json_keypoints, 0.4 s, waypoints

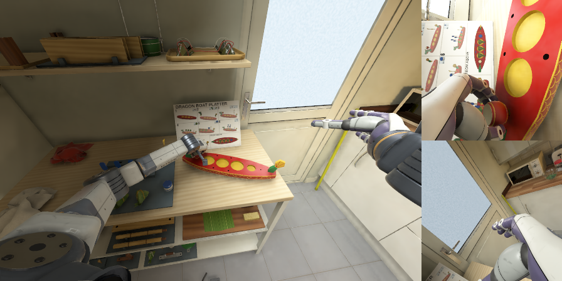R 539 -111 489, 71 62 -33, 67 -75 1, 96, tips 15 -12 123, 21 106 124, 4 106 125, -13 107 122, -28 104 102. L 680 364 78, 15 46 -87, -94 35 2, 36, tips 15 -20 124, 24 -71 126, 6 -70 126, -10 -43 56, -22 -42 51. Base. Head 24 38. Camera 129 35 672, 72 32 -62, 40 -91 0
{"right": {"points": [454.8, -185.9, 528.7, 500.8, -67.7, 487.9, 578.1, -154.2, 489.2], "thumb": [14.9, -12.0, 123.1], "index": [21.1, 105.6, 124.2], "middle": [3.9, 106.3, 125.3], "ring": [-12.5, 106.7, 121.6], "little": [-28.1, 104.4, 102.2]}, "left": {"points": [661.9, 308.7, 182.8, 654.4, 373.9, 78.5, 706.4, 354.4, 77.4], "thumb": [14.8, -20.0, 124.3], "index": [23.8, -71.3, 125.6], "middle": [5.9, -70.0, 125.5], "ring": [-10.4, -42.9, 55.7], "little": [-21.8, -41.9, 50.6]}, "base": [0.0, 0.0, 0.000], "head": [0.416, 0.663]}

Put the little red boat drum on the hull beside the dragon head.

{"right": {"points": [454.8, -186.0, 528.6, 500.8, -67.8, 487.8, 578.1, -154.3, 489.2]}, "left": {"points": [661.3, 308.2, 170.4, 660.5, 371.0, 66.0, 699.2, 356.5, 65.2], "thumb": [15.8, -32.0, 122.3], "index": [23.6, -65.4, 124.3], "middle": [5.9, -65.3, 124.2], "ring": [-10.6, -43.2, 55.6], "little": [-21.4, -41.8, 50.5]}, "head": [0.411, 0.663]}
